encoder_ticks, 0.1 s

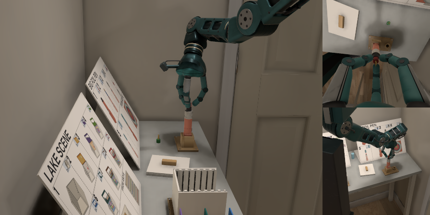R joints 23 45 41 31 -111 54, 543 -137 165, 0 0 -100, 31 -95 0, 19, tips 0 -18 153, 15 9 152, -15 9 152. Torso joints 830. Base. Camera -49 835 511, 56 -77 -31, -80 -60 3
2308,2561,2514,2406,782,2666,19,0,-18,153,15,9,152,-15,9,152,830,0,0,2048

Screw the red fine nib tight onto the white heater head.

2308,2560,2514,2408,785,2670,13,0,-13,153,11,7,152,-12,7,152,830,0,0,2048
